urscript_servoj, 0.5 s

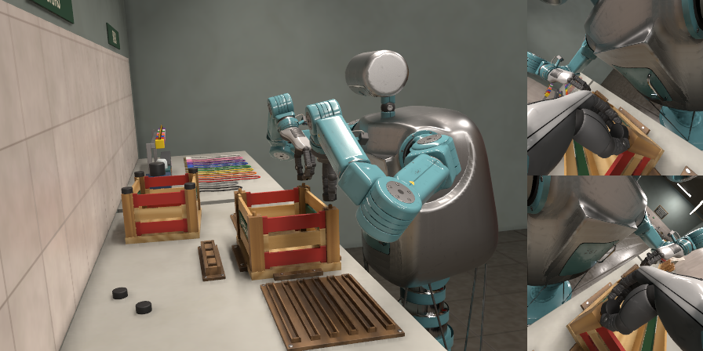R joints 85 51 -43 134 120 -86 -18, 305 -135 1042, 0 0 -100, -26 96 0, 27, tips 15 25 124, 22 65 126, 4 68 125. L joints 84 50 -42 134 119 -87 -17, 304 134 1043, 0 0 -100, 25 97 0, 26, tips 15 -26 124, 21 -66 125, 4 -68 125. Torso joints 228. Base. Camera 659 1330 1338, -16 -97 -19, -98 17 -5
servoj([1.4779, 0.8822, -0.7563, 2.3411, 2.0860, -1.5086, -0.3165]) # right
rq_move(184) # right
set_thumb([0.015, 0.025, 0.124]) # right
set_index([0.022, 0.065, 0.126]) # right
set_middle([0.004, 0.068, 0.125]) # right
servoj([1.4660, 0.8764, -0.7389, 2.3462, 2.0801, -1.5099, -0.2993]) # left
rq_move(185) # left
set_thumb([0.015, -0.026, 0.124]) # left
set_index([0.021, -0.066, 0.125]) # left
set_middle([0.004, -0.068, 0.125]) # left
set_torso([0.228])
set_base([0.000, 0.000, 0.0000])

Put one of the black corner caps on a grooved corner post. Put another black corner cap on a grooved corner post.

servoj([1.4395, 0.8969, -0.7655, 2.3625, 2.0554, -1.4909, -0.3334]) # right
rq_move(222) # right
set_thumb([0.016, 0.034, 0.122]) # right
set_index([0.021, 0.059, 0.124]) # right
set_middle([0.004, 0.065, 0.124]) # right
servoj([1.4265, 0.8906, -0.7489, 2.3699, 2.0478, -1.4905, -0.3146]) # left
rq_move(224) # left
set_thumb([0.016, -0.036, 0.122]) # left
set_index([0.020, -0.059, 0.123]) # left
set_middle([0.004, -0.066, 0.124]) # left
